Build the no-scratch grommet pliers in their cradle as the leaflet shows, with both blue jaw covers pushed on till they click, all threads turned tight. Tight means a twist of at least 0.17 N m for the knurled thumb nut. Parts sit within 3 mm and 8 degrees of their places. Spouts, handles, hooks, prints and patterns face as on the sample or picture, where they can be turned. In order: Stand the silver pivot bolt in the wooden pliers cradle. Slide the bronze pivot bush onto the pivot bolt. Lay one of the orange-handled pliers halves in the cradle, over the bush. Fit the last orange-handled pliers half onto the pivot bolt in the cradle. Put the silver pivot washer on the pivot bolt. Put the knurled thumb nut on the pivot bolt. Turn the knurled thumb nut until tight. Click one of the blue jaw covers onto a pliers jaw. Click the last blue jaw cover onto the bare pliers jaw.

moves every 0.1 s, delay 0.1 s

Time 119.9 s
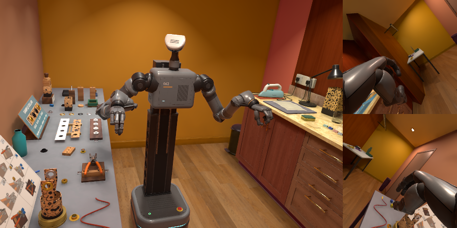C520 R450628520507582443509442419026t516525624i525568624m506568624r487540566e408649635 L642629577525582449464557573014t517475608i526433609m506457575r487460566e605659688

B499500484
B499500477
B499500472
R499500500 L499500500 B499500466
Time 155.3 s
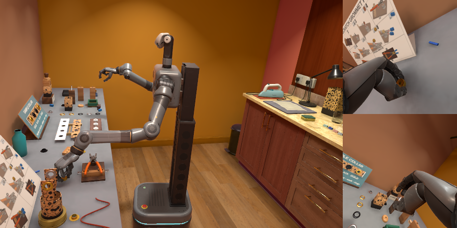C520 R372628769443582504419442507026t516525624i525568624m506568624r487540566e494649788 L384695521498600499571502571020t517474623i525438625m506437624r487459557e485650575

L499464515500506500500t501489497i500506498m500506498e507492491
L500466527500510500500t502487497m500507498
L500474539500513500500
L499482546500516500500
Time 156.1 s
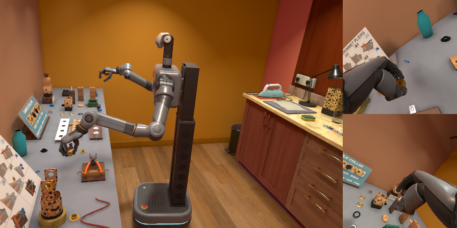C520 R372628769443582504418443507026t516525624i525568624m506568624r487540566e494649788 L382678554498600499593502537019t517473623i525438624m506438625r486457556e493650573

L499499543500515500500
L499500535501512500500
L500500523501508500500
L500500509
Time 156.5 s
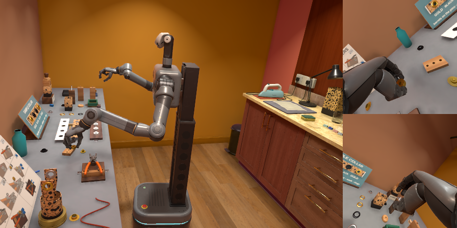C520 R372628769443582504418443507026t516525624i525568624m506568624r487540566e494649788 L381678570498600499598502520019t517473623i525438624m506438625r486457556e493651574

hold
hold
hold
B496500502
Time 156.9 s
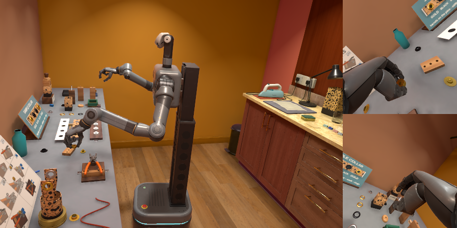C520 R372628769443582504419442507026t516525624i525568624m506568624r487540566e494649788 L381678570498600500598502519019t517473623i525438624m506438625r486457556e493651574

B483500509
B468500517
B459499523
B459499523
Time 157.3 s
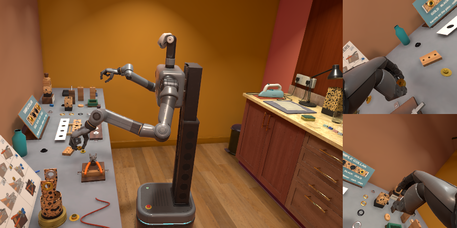C520 R380628764443582502418443504026t516525624i525568624m506568624r487540566e501649788 L397679566498600500597502523019t517473623i525438624m506438625r486457556e509651575

B469499517
B485500506
L493503501
hold
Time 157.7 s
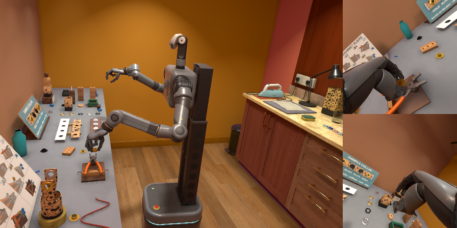C520 R387628761442582500418442501026t516525624i525568624m506568624r487540566e506649789 L410678563497600500596503526019t517473623i525438624m506438625r486457556e521651576

hold
hold
hold
hold
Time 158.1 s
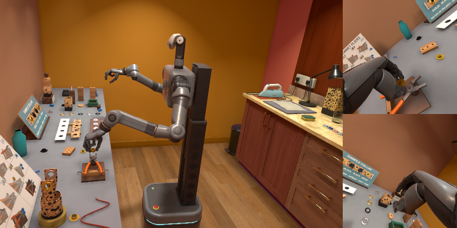C520 R387628761442582500418442501026t516525624i525568624m506568624r487540566e506649789 L409678563498600500596502526019t517473623i525438624m506438625r486457556e520651576

hold
hold
hold
L500504502498501500500
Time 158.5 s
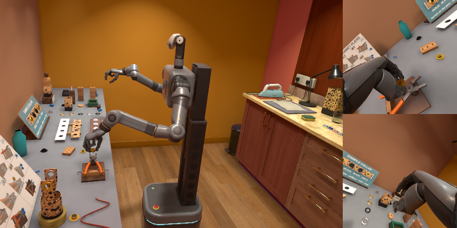C520 R386628761443582500418443501026t516525624i525568624m506568624r487540566e506649789 L409678563498600500596502526019t517473623i525438624m506438625r486457556e520651576

L498509504497501500500
L498509503498501500500
L499506501t500488497m500507497
hold
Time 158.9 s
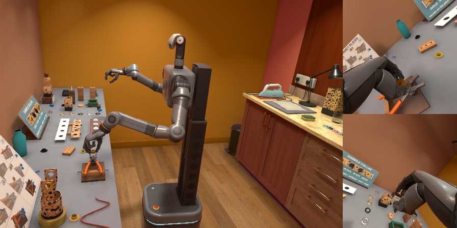C520 R386628761443582500418443501026t516525624i525568624m506568624r487540566e506649789 L408682564498600497597503525019t517473623i525438624m506438625r486457556e520652577

L501501499
hold
L500500500
hold
hold
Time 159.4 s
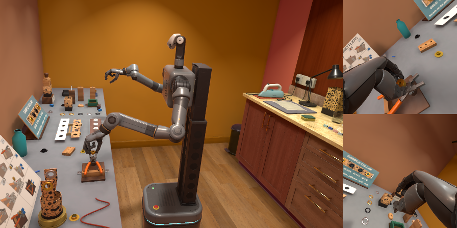C520 R386628761443582500418443501026t516525624i525568624m506568624r487540566e506649789 L408682564498600497597503525019t517473623i525438624m506438625r486457556e521652577

hold
L500503500
L500506501499500500500
L501507501
L501507500
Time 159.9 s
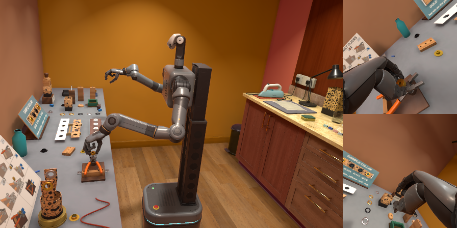C520 R386628761443582500418443501026t516525624i525568624m506568624r487540566e506649789 L408684564498600496597503525019t517473623i525438624m506438625r486457556e521652577

L500507500
L500507500
L500504500
hold
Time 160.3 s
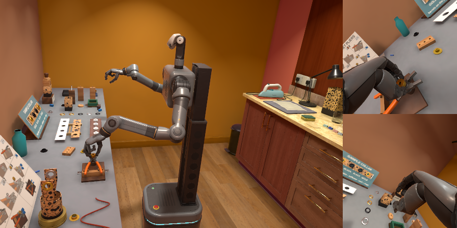C520 R386628761442582500418442501026t516525624i525568624m506568624r487540566e506649789 L408687564498600496597503525019t517473623i525438624m506438625r486457556e521653578

hold
L501500500500508500500
L501500500500518499500t502487497i500505499
L502500499499532498500
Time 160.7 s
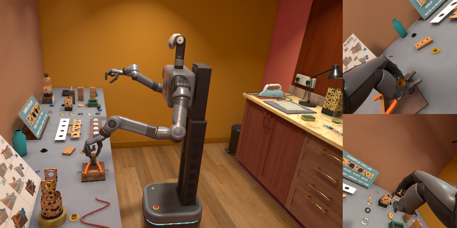C520 R386628761442582500418442501026t516525624i525568624m506568624r487540566e506649789 L408687564498600496599502512019t517473623i525438624m506438625r486457556e522651575

L502501499499545498500
L501501498499551498500e481473480
L501501498500552498500
L500500498500553497500
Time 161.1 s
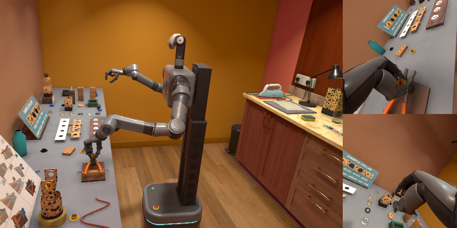C520 R387628761442582500418442501026t516525624i525568624m506568624r487540566e506649789 L409687564498600496583499444019t518473623i525437625m506438625r486457556e515640567

L500500498499553497500
L500500499499553498500
L500500499499553498500
L499500498499553497500
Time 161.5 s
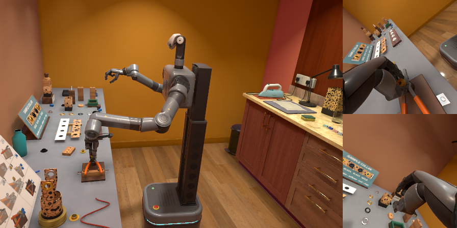C520 R386628761442582500418442501026t516525624i525568624m506568624r487540566e506649789 L409687563497600496518497402019t518473623i525437625m506438625r486457556e493632568

L499500498498551497500
L499500499498540498500
L499499499498526498500t499488497i500507498
L499499499499513499500
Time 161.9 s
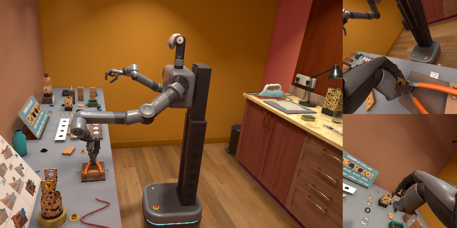C520 R386628761443582500418443501026t516525624i525568624m506568624r487540566e506649789 L409687563498600497461496408019t518473623i525437625m506438625r486457556e476625576

hold
hold
hold
L500500498501498499500t500491498i500505499m500505498
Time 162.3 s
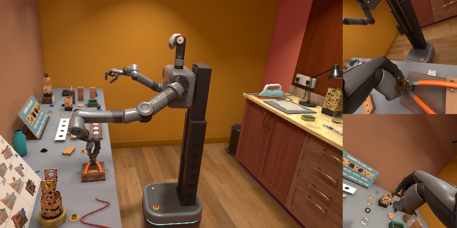C520 R386628761442582500418442501026t516525624i525568624m506568624r487540566e506649789 L409687563498600497457497410019t518473623i525437625m506438625r486457556e474624577

L501500498502493498500t500497499i500502499m500502499
L501500498502476498500t500501500i500499500m500499500
L501500499501459499500t500501500m500499500
L502500499500450500500t500502500i500498500m500498500
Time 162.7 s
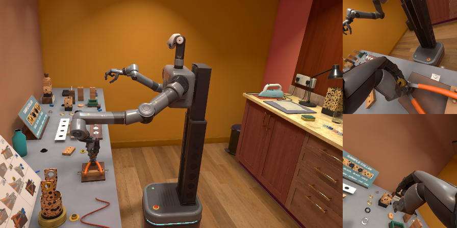C520 R386628762443582500418443501026t516525624i525568624m506568624r487540566e506649789 L409687563500600500490500401022t517475623i525436625m506436625r486457556e482628573

L502500499499448500500t500502500i500497500m500498500
L501500500500448500500t500506500i501492500m500494500r500501502
L500501501500448501500t500504500m500493499r500501505e555514486
L499500501500448501500t500502500r500501505
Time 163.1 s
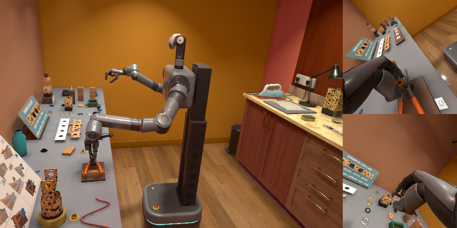C520 R386628761443582500418443501026t516525624i525568624m506568624r487540566e506649789 L409687563501600499562499422033t517479623i526430625m506430625r487458558e506636566

L500500501500448501500m500498500r500501505
L500500502500448501500r500501505
L499500503500448501500r500501505e526520511
L498500503500449501500
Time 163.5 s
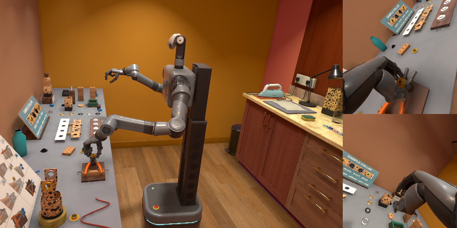C520 R386628761442582500418442501026t516525624i525568624m506568624r487540566e506649789 L409687564501600500599499487035t517479623i526428625m506428625r487459565e521641568

L498500502500448501500
L498500502499448501500
L498500502499448501500
L498499501499448501500
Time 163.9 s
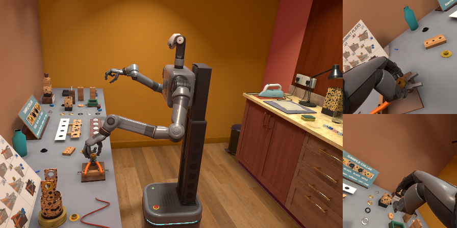C520 R386628761443582500418443501026t516525624i525568624m506568624r487540566e506649789 L408687564501600500586499552035t517479623i526428625m506428625r487459566e520651576

L498500501499448500500
L498500501499448500500
L499499501499450500500
L500499501499461500500
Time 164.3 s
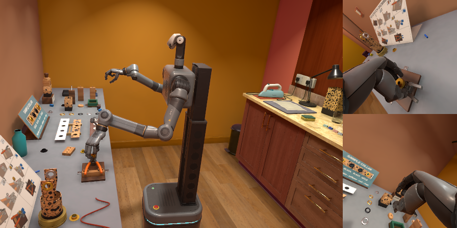C520 R386628761443582500418443501026t516525624i525568624m506568624r487540566e506649789 L408687564499600501517499599035t517479623i526428625m506428625r487459566e501659592

L500499501499474499500
L500499501499486499500
hold
hold
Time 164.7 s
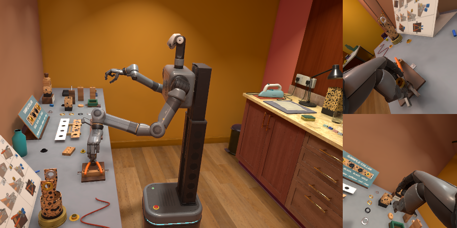C520 R386628761442582500418442501026t516525624i525568624m506568624r487540566e506649789 L408687564500600500492500600035t517479623i526428625m506428625r487459566e494658596

L501500499t500498500i500503500m500503500
L502499498t500496500i500505500m500505500
L501499498m500505500
L500500499500501500500t500496500i500505500m500505500
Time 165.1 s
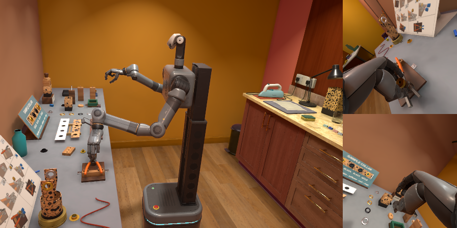C520 R386628761442582500418442501026t516525624i525568624m506568624r487540566e506649789 L408687563500600500492500600028t517476623i525432625m506432625r487459566e494658596

L500500500500508500500t499497500i500504500m500505500e508500492
L500500501500517500500t499497500m500501500
L500501500500531500500t500497500i500502500
L501501500501543500500i500503499m500503498
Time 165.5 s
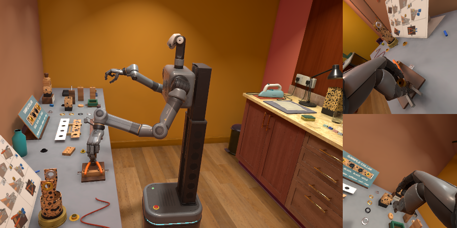C520 R386628761443582500418443501026t516525624i525568624m506568624r487540566e506649789 L408687564500600499511500599022t517473623i525435625m506434625r487459566e497658593

L502501500501548500500t501489497i499507498m500508497r500500498e541494470
L501501500500550501500t501481494i499510497m500511496r500500497
L501501500500550501500t501481494
L501501500501550500500m500510497r500500497
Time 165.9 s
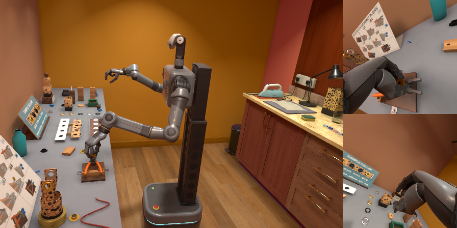C520 R386628761442582500418442501026t516525624i525568624m506568624r487540566e506649789 L408687564500600499580500560018t517471623i525437624m506436624r487459564e517654580

L501501499501549500500t501484495r500500497
L501501498500550500500m500509497
L501501498500550500500t501486496i499507498r500500497
L501501497501549500500t501487496m500508497
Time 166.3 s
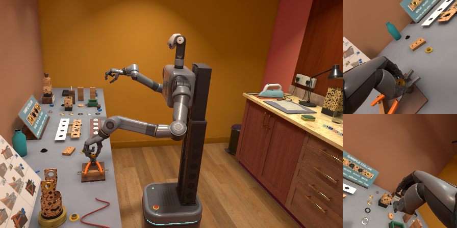C520 R386628761442582500418442501026t516525624i525568624m506568624r487540566e506649789 L409687564500600499599499489018t517471623i525437624m506436624r487459561e521642568

L500501497501549500500i500506499r500499497e476480490
L500501497501550500500t500488497m500507498
L500501497501550499500r500499498
L499501497500550499500t500489497r500499498
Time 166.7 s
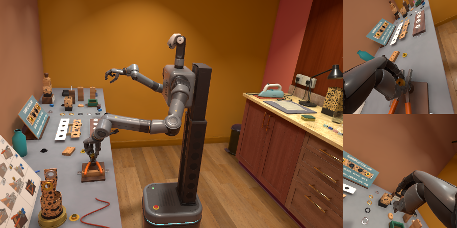C520 R387628761442582500418442501026t516525624i525568624m506568624r487540566e506649789 L409687564500600499566500425019t517471623i525437625m506436625r487458558e508634565

L499501498500550499500t500490497i500505498m500506498
L499501498500550499500t500491498
L499501498500550499500i500504499m500505498
L499500498500548499500t500490498i500505499m500506498
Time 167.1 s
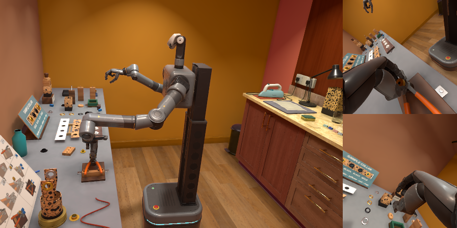C520 R387628761442582500418442501026t516525624i525568624m506568624r487540566e506649789 L409687563499600500498500400019t517472623i525437624m506436625r486458556e485628571

L499500498500538499500t500488497
L499500499499526499500t500489497i500506498
L500499499499514499500t499490497
Lt499491498i500505499
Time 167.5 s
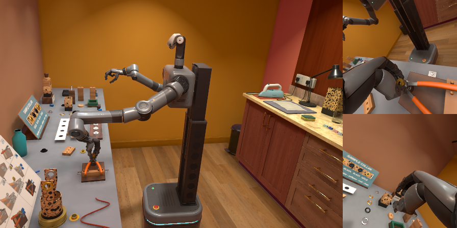C520 R386628761442582500418442501026t516525624i525568624m506568624r487540566e506649789 L409687562500600500458500409019t517471623i525437624m506436625r486458556e471622579

hold
hold
L500500500499498500500t500493498i500503499m500505498
L500500500500493500500t500498499i500501499m500502499
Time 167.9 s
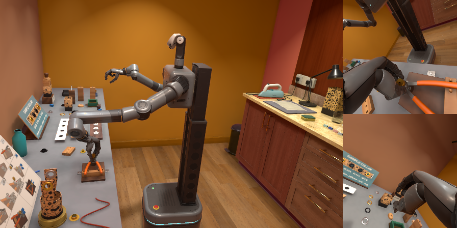C520 R386628761442582500418442501026t516525624i525568624m506568624r487540566e506649789 L409687562500600500458500409019t516472623i525437625m506436625r486458556e472623579

L500500500500476500500t500501500i500499500m500499500
L500501500500458501500t500501500i500498500m500499500
L501501500500450501500t500501500i500497500m500498500
L501500500500449500500t500502500i500497500m500498500e556518475
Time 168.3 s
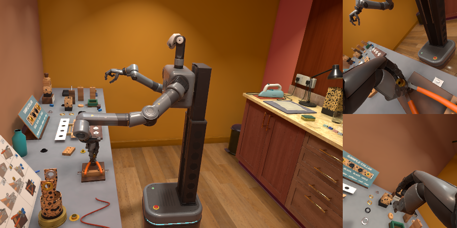C520 R386628761442582500418443501026t516525624i525568624m506568624r487540566e506649789 L409688563500600499509499400023t516473623i525435624m506433625r486458556e488630570

L500500501501448500500t500505500i501493500m500494500r500501502
L499500502501448501500t501504500i501493500m500494499r500501505
L499500501500448501500t501503500m500496499r500501505
L500499501500448501500i500498500m500499500r500501505
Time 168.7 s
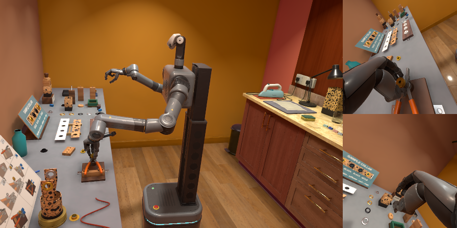C520 R386628761443582500418443501026t516525624i525568624m506568624r487540566e506649789 L409688563501600499576498435034t517478623i526428624m506427624r487459560e511635565

L500499501500448501500m500501500r500501505
L499500502500449501500i500501500r500501505
L499500503500449502500e515527517
L498500502500448502500
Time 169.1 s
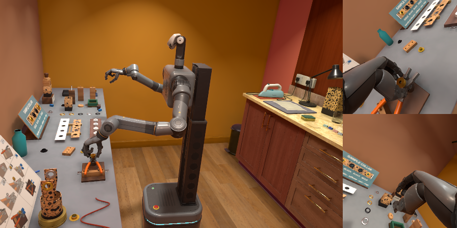C520 R386628761442582500418442501026t516525624i525568624m506568624r487540566e506649789 L409687564501600500600499506034t517478623i526428624m506428624r487460566e522642568

L499500501500448501500
L499500501499448500500
L499500500499448500500
L498500501499448500500
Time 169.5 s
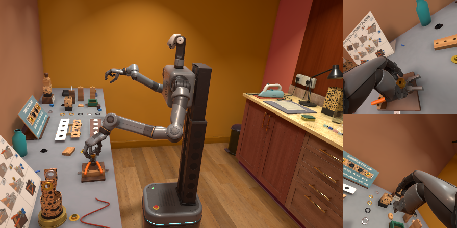C520 R386628761442582500418442501026t516525624i525568624m506568624r487540566e506649789 L408687564500600501567500574034t517478623i526428624m506428624r487460566e514654580

L499499500499449500500e459511530
L499499501499451499500
L500500501500461499500
L500500501500474499500
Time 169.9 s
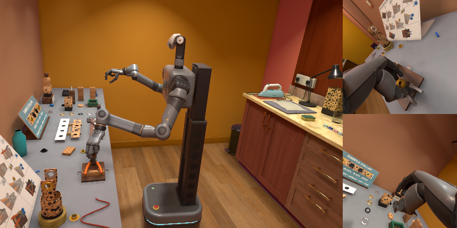C520 R386628761443582500418443501026t516525624i525568624m506568624r487540566e506649789 L408687563499600500504500600034t517478623i526428624m506428624r487460566e498657591

L501500500499487499500
hold
L500500500500499500500
hold
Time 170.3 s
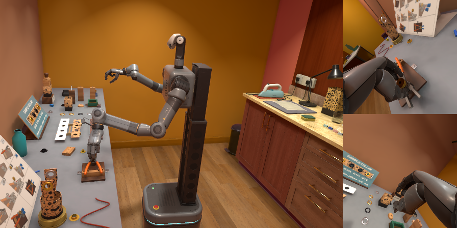C520 R386628761442582500418442501026t516525624i525568624m506568624r487540566e506649789 L408687563500600500492500600034t517478623i526428624m506428624r487460566e495657593

Lt500498500i500502500m500502500
Lt500496500i500504500m500504500
Lm500504500
Lt500496500i500504500m500504500
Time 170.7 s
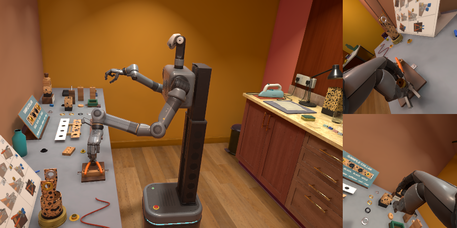C520 R386628761442582500418442501026t516525624i525568624m506568624r487540566e506649789 L408687563500600500492500600027t517475623i525431624m506431624r487460566e494657593

Lt500497500i500504500m500505500
Lt500497500i500504500
Lt500499500i500501500m500500501
Lt501492498i500503499m500503498r500500499
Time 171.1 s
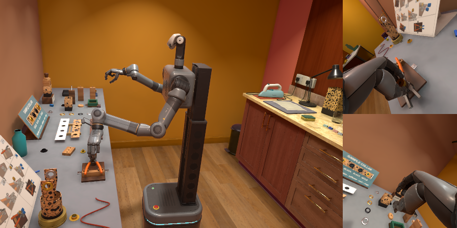C520 R386628761442582500418442501026t516525624i525568624m506568624r487540566e506649789 L408687563500600500492500600022t517473623i525435625m506434625r487460566e494657593

Lt501484496i499507498m500508497r500500497
Lt502482494i499509497m500509496
L500499500500501500500m500510497r500500497
L500499500500508500500t501484496r500500497
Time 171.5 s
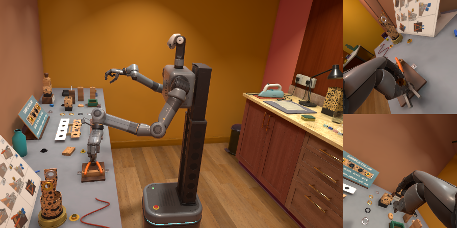C520 R386628761442582500418442501026t516525624i525568624m506568624r487540566e506649789 L408687563500600500493500600018t517470623i525436624m506435624r487460563e495657593

L500500500500517500500t501486496i499508498m500509497
L500500500500531500500r500500497e527499478
L500501501500543500500t501487496i499507498m500507497r500500497
L501501501500548500500
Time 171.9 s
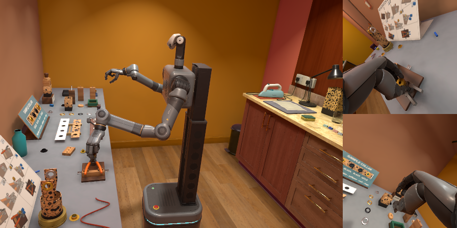C520 R386628761442582500418442501026t516525624i525568624m506568624r487540566e506649789 L408687564501600499536500593018t517470623i525436624m506435624r487460560e506656586

L501501500501549500500r500499498
L500501500501550500500t501485496m500508497e532481470
L500501500500550501500
L501502500501549501500t502484495r500499499
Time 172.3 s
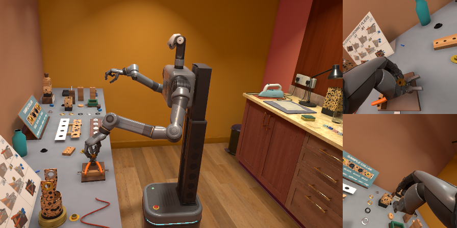C520 R386628761442582500418442501026t516525624i525568624m506568624r487540566e506649789 L408687564500600499590500544019t517471623i525436624m506435624r487459558e520649574

R500500500 L500502500501549500500
L499502499501549500500
L500502499500550500500
L500502499500550500500i499507498m500508497r500499499e475483493
